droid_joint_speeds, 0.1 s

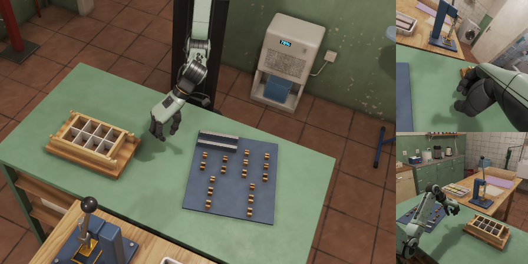R joints 3 15 108 -28 -96 46, 623 -110 124, 5 3 -100, 54 -84 0, 24, tips 19 35 149, 31 78 150, 8 78 150, -13 48 80. Torso joints 730. Base. Camera 1602 -65 1333, -64 4 -77, -2 100 7

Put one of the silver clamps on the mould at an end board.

[-0.24, -0.19, 0.19, 0.18, 0.15, -0.39, 0.79, 0.000, 0.000, 0.000, 0.000, 0.000, 0.000, 0.000, 0.000, 0.000, 0.000, 0.000, 0.000, 0.000, 0.000, 0.000, 0.00]
